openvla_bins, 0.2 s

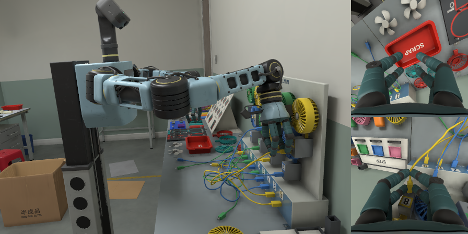R 290 92 752, 13 99 -8, -2 8 100, 0, tips 19 -5 131, 19 7 132, -19 11 130, -19 -10 130. L 98 12 1419, 7 97 22, 48 -23 85, 26, tips 18 21 131, 19 -21 131, -19 -21 131, -19 21 131. Base. Camera 1288, -7 -97 -22

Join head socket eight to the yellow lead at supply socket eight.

129 128 128 128 128 128 0 128 128 128 128 128 128 128 128 128 128 128 128 128 128 128 128 128 128 58 128 128 128 128 128 128 128 128 128 128 128 128 128 128 128
